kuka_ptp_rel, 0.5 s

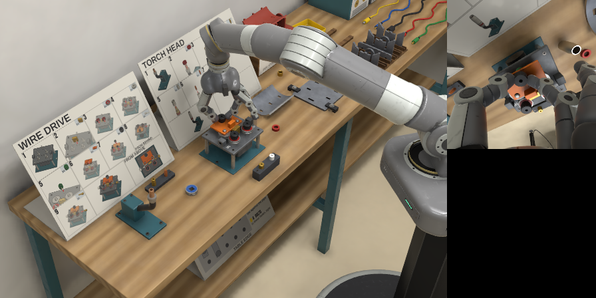R joints 15 57 -52 83 24 75 84, 481 -462 984, -5 0 -100, -100 -1 5, 18, tips 0 -23 175, 30 95 176, 0 18 177, -30 95 176. Torso joints 839. Base. Camera 878 988 2221, -20 -71 -68, -96 26 0

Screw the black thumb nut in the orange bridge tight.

PTP_REL {A1 -0.03, A2 0.06, A3 -0.12, A4 0.01, A5 0.08, A6 0.12, A7 0.49}
GRIP(25.9)
SET_thumb({thumb_x 0.0, thumb_y -20.8, thumb_z 7.9})
SET_index({index_x 0.0, index_y 4.1, index_z -2.1})
SET_middle({middle_x 0.0, middle_y 32.9, middle_z 14.1})
SET_ring({ring_x 0.0, ring_y 3.9, ring_z -1.9})
